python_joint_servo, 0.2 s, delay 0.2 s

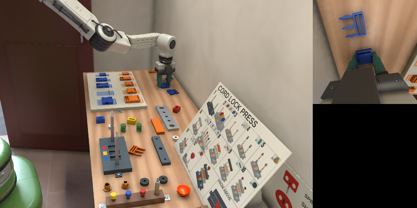R joints 43 48 -76 66 47 -84 112, 896 -142 13, 0 0 -100, -100 4 1, 44. Torso joints 480. Base. Camera 134 -1402 681, 44 76 -47, 88 -47 6
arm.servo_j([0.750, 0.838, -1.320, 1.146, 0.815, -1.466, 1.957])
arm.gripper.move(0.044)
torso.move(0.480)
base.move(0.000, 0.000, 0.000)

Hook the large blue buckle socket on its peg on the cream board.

arm.servo_j([0.781, 0.842, -1.304, 1.232, 0.809, -1.537, 1.978])
arm.gripper.move(0.038)
